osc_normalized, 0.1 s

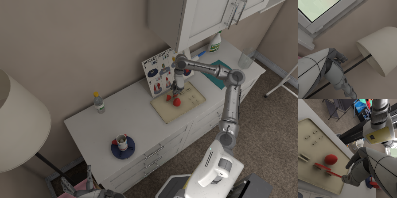R 553 -392 145, 35 25 -90, -88 42 -22, 12, tips 15 30 134, 16 70 136, 7 47 80, -11 44 71. L 545 405 320, 94 -35 5, -35 -94 -3, 104, tips 9 10 133, 25 -112 135, 7 -113 135, -11 -113 131. Base. Camera 139 393 1333, 35 -43 -83, -76 -65 2

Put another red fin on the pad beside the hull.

[-0.028, -0.126, -0.032, 0.033, 0.019, 0.071, 0.77, 0.000, 0.000, 0.000, 0.000, 0.000, 0.000, 0.000, 0.000, 0.000, 0.000, 0.000, 0.000, 0.000, -0.002, 0.001, 0.000, 0.000, 0.000, -1.00, 0.000, 0.000, 0.000, 0.000, 0.000, 0.000, 0.000, 0.000, 0.000, 0.000, 0.000, 0.000, 0.000, 0.000, 0.000]
